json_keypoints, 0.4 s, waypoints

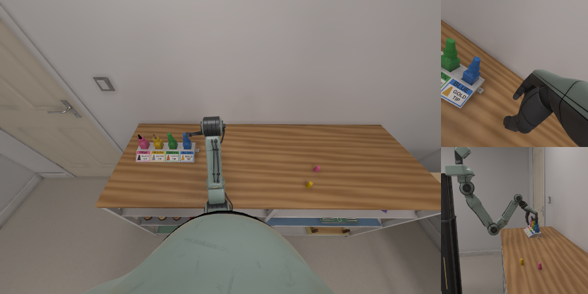R 621 94 168, 0 1 -100, 100 4 0, 30, tips 19 22 149, 20 90 150, 8 52 90, -13 49 79. Base. Head 5 50. Camera 107 6 758, 64 5 -77, 8 -100 0
{"arm": {"points": [620.6, 93.2, 288.3, 596.4, 93.1, 168.2, 645.9, 95.2, 168.4], "thumb": [19.5, 22.3, 148.7], "index": [19.7, 89.6, 150.3], "middle": [8.1, 52.3, 89.8], "ring": [-13.3, 48.6, 79.4]}, "base": [0.0, 0.0, 0.000], "head": [0.080, 0.879]}

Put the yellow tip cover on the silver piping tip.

{"arm": {"points": [585.7, -52.7, 264.5, 561.4, -51.0, 144.4, 611.2, -54.3, 144.6], "thumb": [19.6, 21.7, 148.6], "index": [19.6, 89.2, 150.3], "middle": [7.4, 52.3, 89.5], "ring": [-13.3, 48.7, 79.4]}, "base": [0.1, 0.0, 0.000], "head": [0.082, 0.880]}
